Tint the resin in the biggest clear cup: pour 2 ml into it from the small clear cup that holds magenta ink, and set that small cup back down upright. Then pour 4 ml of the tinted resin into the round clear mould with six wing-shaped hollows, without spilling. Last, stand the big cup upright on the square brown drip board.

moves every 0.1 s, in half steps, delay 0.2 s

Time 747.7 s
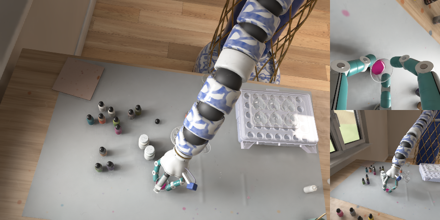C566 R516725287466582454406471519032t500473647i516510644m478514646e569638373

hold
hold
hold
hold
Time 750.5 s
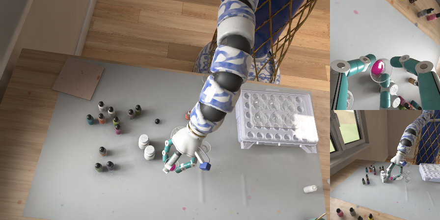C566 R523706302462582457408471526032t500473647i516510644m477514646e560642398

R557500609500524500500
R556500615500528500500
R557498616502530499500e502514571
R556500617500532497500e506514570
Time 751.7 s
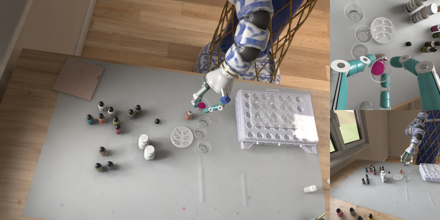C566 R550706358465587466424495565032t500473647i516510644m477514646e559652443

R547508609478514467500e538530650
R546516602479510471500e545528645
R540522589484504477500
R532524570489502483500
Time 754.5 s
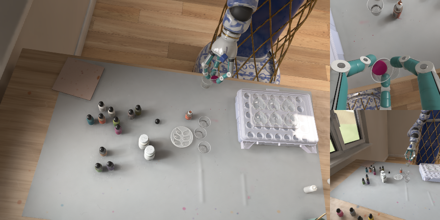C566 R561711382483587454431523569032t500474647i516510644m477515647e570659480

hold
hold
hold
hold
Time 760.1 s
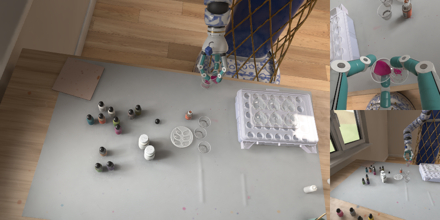C566 R561713383508576435444557560032t500474647i516510644m477514647e558653494

R504500499504500505500e511508494
R506500498509500511500e520514483
R507500496516500523500
R508498494523500531500
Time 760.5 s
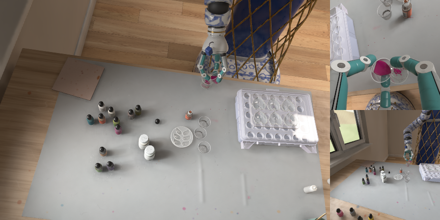C566 R562713383507577437443555561032t500474647i516510644m477514647e559653494

R506496495528500537500
R508490494528500540500e511498431
R508486494529500541500e513498424
R508486494529502541500e519504419
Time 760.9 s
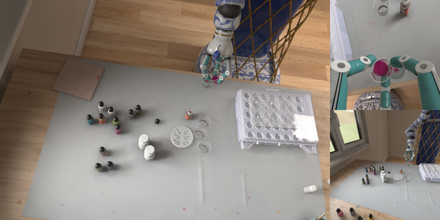C566 R563713382492585447434535567032t500474647i516510644m477514647e563655486

R506488495530502540500e519506414
R508488494530502540500e511498410
R506490495530500540500
R508494494528500540500
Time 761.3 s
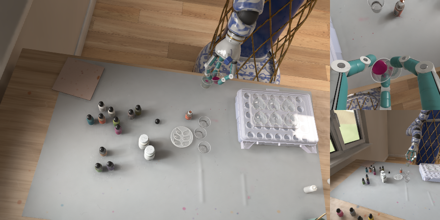C566 R563712382473588461429510570032t500474647i516510644m477514647e565655474

R508498494525502536500
R508500494524502532500
R508500494520502527500
R506500498518500522500
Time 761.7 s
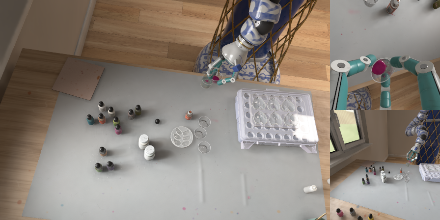C566 R563712382455585473430486570032t500474647i516510644m477514647e566654460

R504500499514500517500
hold
hold
hold
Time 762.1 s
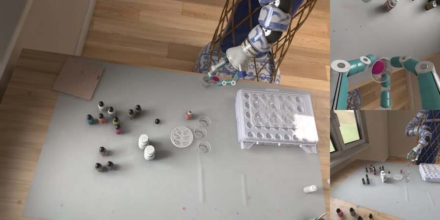C566 R563712382447582480432473568032t500474647i516510644m477514647e568653452

hold
hold
hold
hold
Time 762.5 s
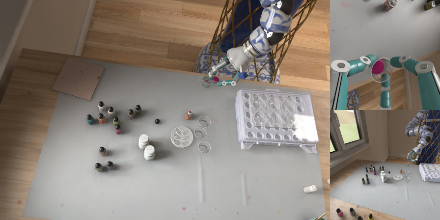C566 R563712382446582480433472568032t500474647i516510644m477514647e568653451

hold
hold
hold
R501500502496500495500
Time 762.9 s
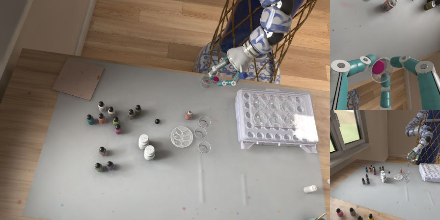C566 R563712382446582480433472568032t500474647i516510644m477514647e568653451

R500498503491500489500
R500496503486500483500e487500544
R500494503482500478500
R498494504481500474500e498512569
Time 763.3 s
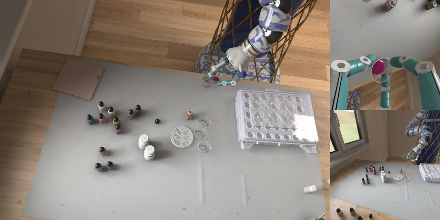C566 R563712382450584478431477569032t500474647i516510644m477514647e567654455

R497496505480500473500e514524579
R497498503479500471500
R496498501477500472500
R497500500477500472500
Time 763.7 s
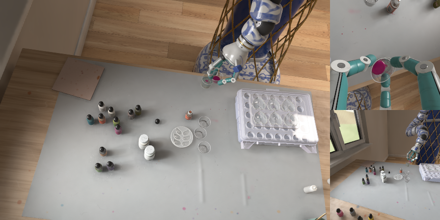C566 R563712382462587469430494571032t500474647i516510644m477514647e568656465

R497502503477500472500
R497504503477500472500
R495506504478500474500e497504562
R497506503478498474500e479492559
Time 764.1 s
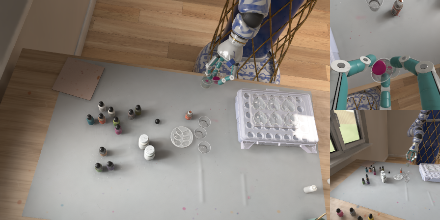C566 R563712382476588459431514571032t500474647i516510644m477514647e570659476

R498506504478498474500e463482556
R497508505479500471500e458478556
R497508505479500471500e462480555
R495506507479500471500e461478550
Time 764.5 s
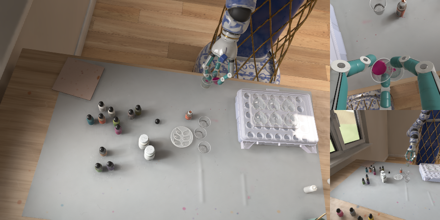C566 R562713382489585449433532568032t500474647i516510644m477514647e566657484

R495502507480500473500e467480548
R497498505481500477500e474484540
R497496503483500480500
R497498503486500483500
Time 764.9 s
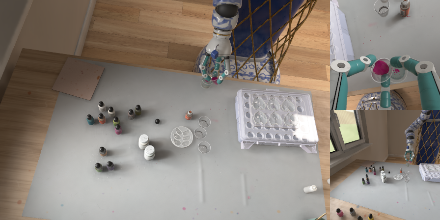C566 R562714383502580440440549563032t500474647i516510644m477514647e561654491

R495500504489502486500
R500498503491502489500
R501498502
hold
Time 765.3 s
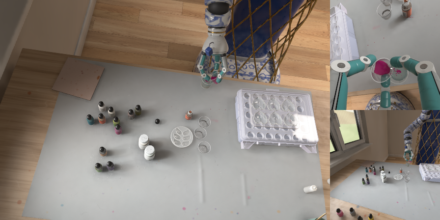C566 R561713383508575435445558560032t500474647i516510644m477514647e559654495

hold
hold
hold
hold
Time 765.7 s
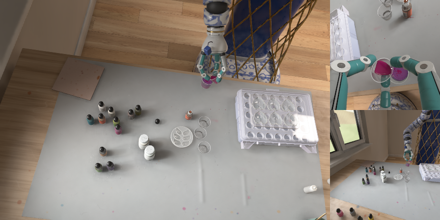C566 R561713383509575434446559560032t500474647i516510644m477514647e559654495

hold
hold
hold
hold
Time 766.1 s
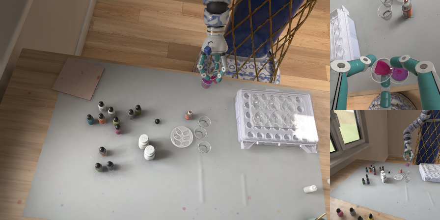C566 R561713383509575434446559560032t500474647i516510644m477514647e559654495

hold
hold
hold
hold
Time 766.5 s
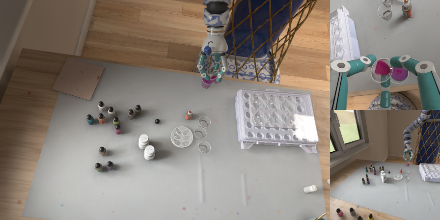C566 R561713383509575434446559560032t500474647i516510644m477514647e559654495

hold
hold
hold
hold
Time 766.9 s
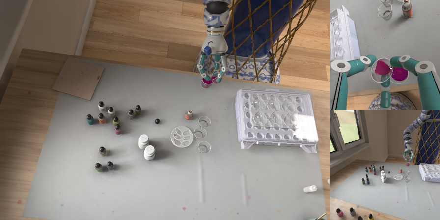C566 R561713383509575434446559560032t500474647i516510644m477514647e559654495

hold
R503500497506500508500
R506500498513498515500
R509500495519498526500
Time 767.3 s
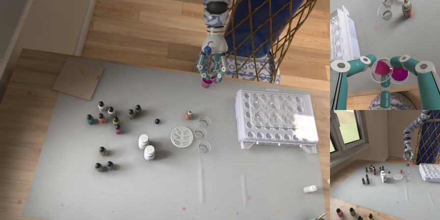C566 R561713383509575435445558560032t500474647i516510644m477514647e559654495

R508498494522500533500e514502452
R506496495526500538500
R505490493529500541500
R506486492529500541500e519506422
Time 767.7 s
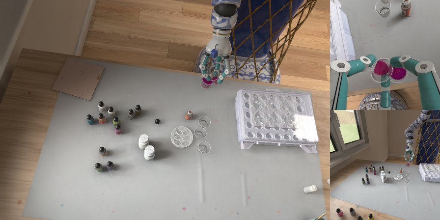C566 R562714383496582444437542565032t500474647i516510644m477514647e562654489

R505486493532502541500e525510417
R506488495532502541500
R507488496532502541500
R507492496530502540500
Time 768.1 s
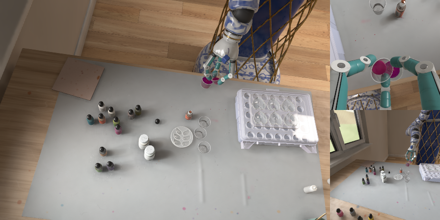C566 R562712382477587457430516570032t500474647i516510644m477514647e565655477

R507496496529502538500
R506498495527500535500
R508500494524500532500
R508500494520500527500
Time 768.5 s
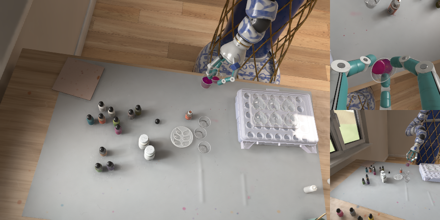C566 R563712382459586471430490571032t500474647i516510644m477514647e565654463

R506502498516502523500
R504502499511502517500
R503500500
hold
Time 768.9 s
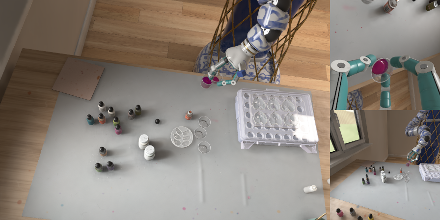C566 R563712382447582479432475569032t500474647i516510644m477514647e567654453

hold
hold
hold
hold
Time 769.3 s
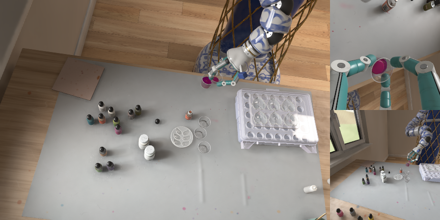C566 R563712382446581480433473569032t500474647i516510644m477514647e568654452

hold
hold
hold
R500498500
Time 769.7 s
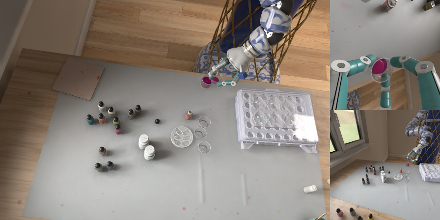C566 R563712382446581480433472569032t500474647i516510644m477514647e568654452

R494490487
R487482472e490486475
R476472449500496500500
R465468430500494500500
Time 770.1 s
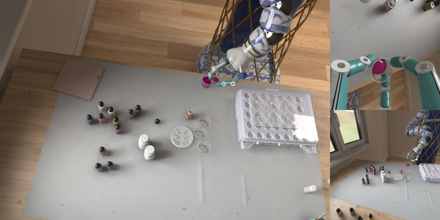C566 R562711380446581480433472569032t500474647i516510644m477514647e567653450

R456470409500490500500
R449476394500486500500e469474432
R445486390500480500500e465474433
R444492385498478501500e465474436
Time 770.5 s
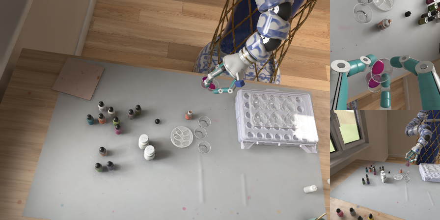C566 R556707367447582478430472566032t500474647i516510644m477514647e564650441

R444494385497474500500e466476440
R442496387497472500500e466476440
R441494385497470500500e477490447
R443494384497468500500e484500446
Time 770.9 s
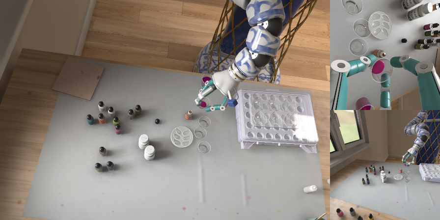C566 R546707348450582472422472556032t500474647i516510644m477514647e559645430

R440496386496468501500e485500445
R442498387496468501500
R442496387497470503500
R441496388498470501500
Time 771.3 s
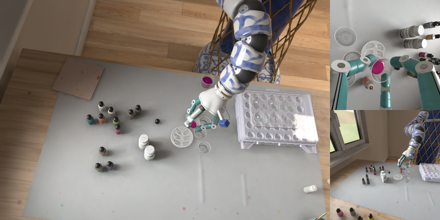C566 R537706329456582464414472543032t500474647i516510644m477514647e557645420

R445496390498472501500
R445494393496474501500
R451498403496478501500
R457496414497482503500
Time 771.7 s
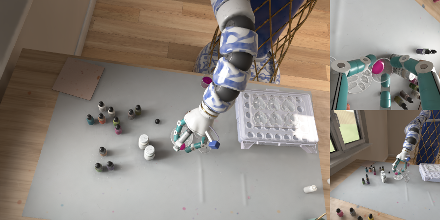C566 R527706311462582458408473529032t500474647i516510644m477514647e557642407

R462500425498486501500
R468506430497490503500
R470522442
R475536448500496503500e534498422
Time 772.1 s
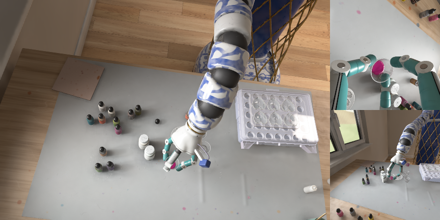C566 R520706297466582454406473521032t500474647i516510644m477514647e560640394

R480548457e531502428
R487562469500498503500e528506433
R495570481e527502441
R502570493e526500453
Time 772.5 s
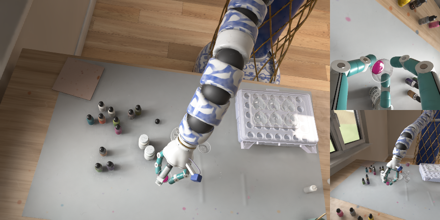C566 R516713289467582453406473520031t500474647i516510644m477514647e565639382

R506556498e519498461
R504542505e513498471
R507524502e509496480
R507512502500498500500e504494486
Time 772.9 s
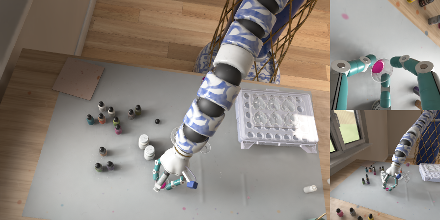C566 R516724288466582453406473520031t500474647i516510644m477514647e568640376

Re501496492
R501500504
hold
hold
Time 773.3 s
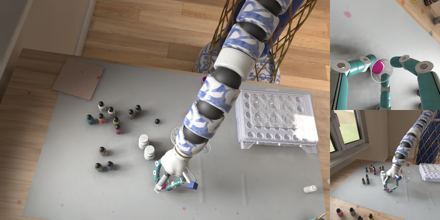C566 R516725288467582453406473519031t500474647i516510644m477514647e569639374

hold
hold
hold
R500496503
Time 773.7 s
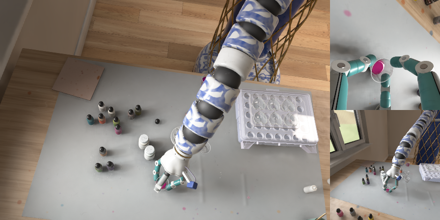C566 R516726288467582453406473519031t500474647i516510644m477514647e569639375

hold
hold
hold
Rt500504498m503494498
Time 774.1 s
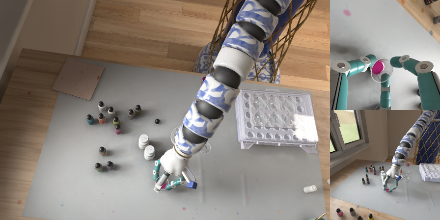C566 R516725288467582453406473519031t500474647i516510644m477514647e568639375

Rt500502499m501497499
Rt500499500i501500500m499500500
Rt500497500i503502500m498502500
Rt500495500i505503500m497502500
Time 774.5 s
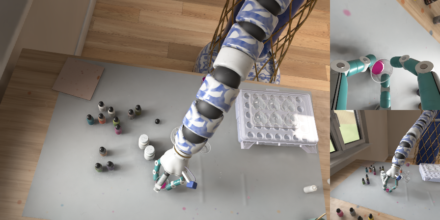C566 R516725288467582453406473519033t500473646i516510644m476515647e568639375

Rt500486500i515509502m488506500
Rt500486500i517510502m488506500
Ri514508502
Ri508505501
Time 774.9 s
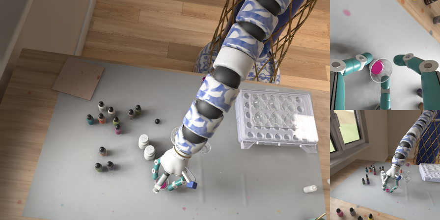C566 R516725288467582453406473519057t500461647i528517646m467520647e568639375

Ri504502500
hold
hold
hold
